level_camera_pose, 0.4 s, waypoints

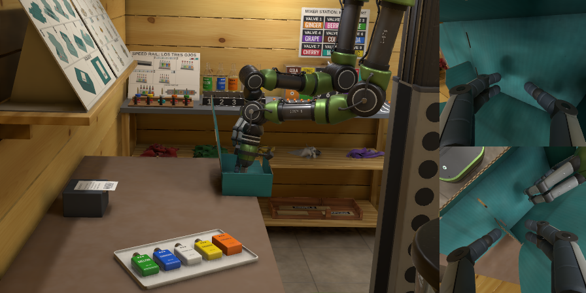R 93 512 1899, -26 91 -32, -49 -41 -77, 38, tips 0 -28 144, 12 28 146, -12 28 146. L 86 590 1775, -16 87 47, -7 46 -88, 39, tips 0 28 145, 12 -28 147, -12 -28 147. Base. Camera 1422, 1 27 96, 100 -3 0
R523628725474591468451459423038t500500500i500500500m500500500 L521648694484587547493546412039t500500500i500500500m500500500 B500500500

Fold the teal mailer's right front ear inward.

R533623730480581445472442424055t500490502i500508501m500507501 L522651693484586548493548412071t500531501i500499500
